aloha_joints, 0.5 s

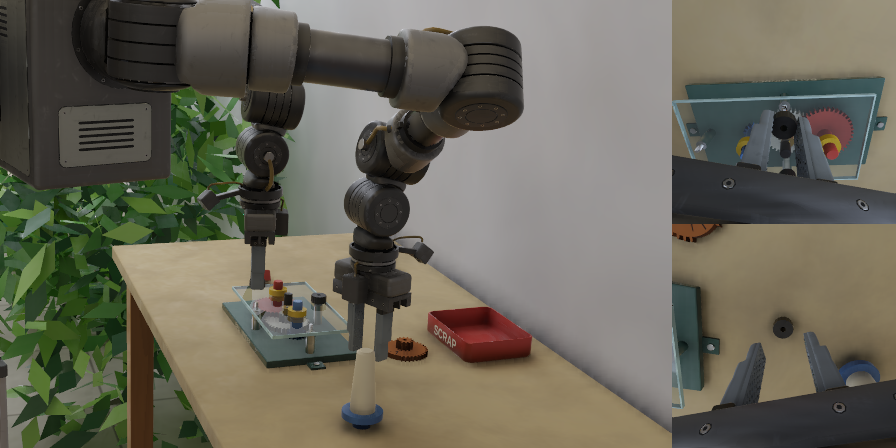R joints 87 30 -124 114 -58 -16 -19, 419 -229 65, 0 0 -100, 17 -99 0, 40. L joints 86 0 -113 108 -69 -11 168, 381 23 97, -1 0 -100, 49 87 0, 22. Torso joints 843. Base. Camera -437 -1348 627, 56 79 -26, 82 -56 5
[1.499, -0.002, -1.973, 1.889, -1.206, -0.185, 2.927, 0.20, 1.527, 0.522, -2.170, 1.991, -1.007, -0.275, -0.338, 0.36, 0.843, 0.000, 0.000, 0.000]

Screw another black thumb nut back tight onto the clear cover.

[1.469, -0.009, -1.993, 1.858, -1.197, -0.210, 2.905, 0.00, 1.527, 0.521, -2.170, 1.990, -1.007, -0.274, -0.338, 0.36, 0.843, 0.000, 0.000, 0.000]
